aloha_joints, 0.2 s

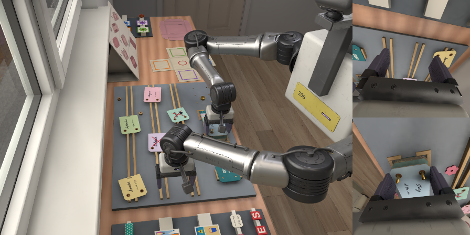R joints 75 47 -90 134 -104 89 11, 357 -165 59, 0 0 -100, 97 -25 0, 75. L joints 96 13 -105 70 100 -79 -50, 620 42 115, 0 -1 -100, 97 -26 0, 88. Torso joints 297. Base. Camera 862 577 894, -30 -68 -66, -92 38 3
[1.672, 0.225, -1.835, 1.216, 1.751, -1.375, -0.874, 0.94, 1.316, 0.823, -1.571, 2.333, -1.823, 1.560, 0.191, 0.80, 0.297, 0.000, 0.000, 0.000]

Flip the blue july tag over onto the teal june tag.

[1.671, 0.225, -1.836, 1.216, 1.750, -1.373, -0.874, 0.94, 1.311, 0.822, -1.586, 2.329, -1.839, 1.549, 0.191, 0.74, 0.297, 0.000, 0.000, 0.000]
